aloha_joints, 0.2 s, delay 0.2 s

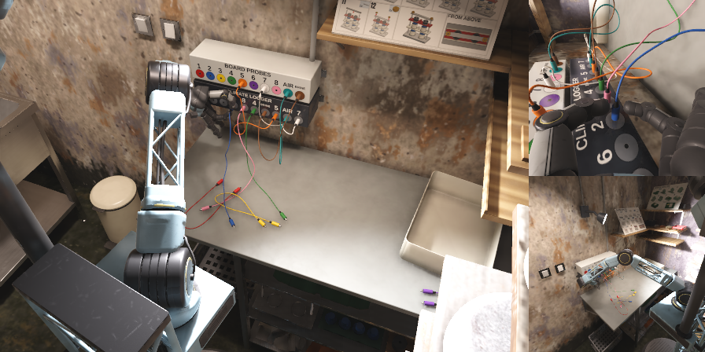R joints -32 59 17 71 -77 93 -39, 806 324 238, 44 -81 -38, -8 39 -92, 20, tips 0 -23 158, 30 125 157, 0 20 160, -30 125 157. Torso joints 595. Base. Camera -249 -486 1239, 59 37 -72, 52 -85 -2
[-0.557, 1.033, 0.297, 1.247, -1.336, 1.631, -0.686, 0.13, 0.000, -0.023, 0.158, 0.030, 0.125, 0.157, 0.000, 0.020, 0.160, -0.030, 0.125, 0.157, 0.595, 0.000, 0.000, 0.000]

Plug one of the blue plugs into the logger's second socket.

[-0.555, 0.998, 0.296, 1.329, -1.362, 1.585, -0.632, 0.13, 0.000, -0.023, 0.158, 0.030, 0.124, 0.157, 0.000, 0.020, 0.160, -0.030, 0.125, 0.157, 0.595, 0.000, 0.000, 0.000]
